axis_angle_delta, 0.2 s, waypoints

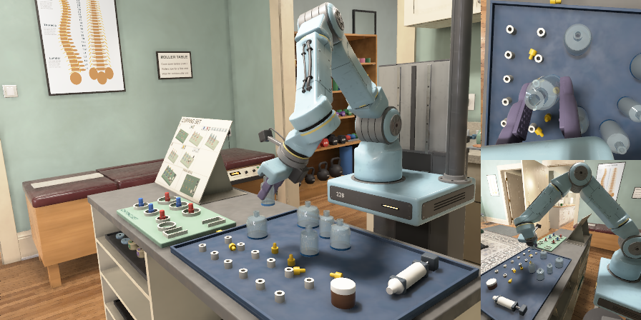R 581 103 143, 17 -55 -82, -96 -29 0, 30. Base. Camera 1108 762 373, -55 -81 -18, -82 57 -6

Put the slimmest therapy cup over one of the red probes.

position: 4.0 -10.1 0.0; rotation: -0.15 -0.06 -0.99 2.5; gripper: 2.7
base: 0.0 -0.1 0.0
